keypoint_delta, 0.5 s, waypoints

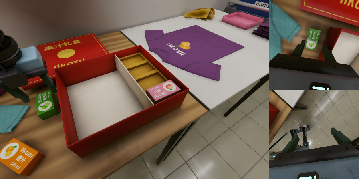R 365 98 92, 0 100 0, 100 0 -5, 110. L -267 265 221, -5 100 9, 86 0 50, 60. Base. Head 3 49. Camera 339, 0 75 66, 100 0 0

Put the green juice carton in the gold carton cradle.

R500500500 L491547502499500500499500499 B500500500
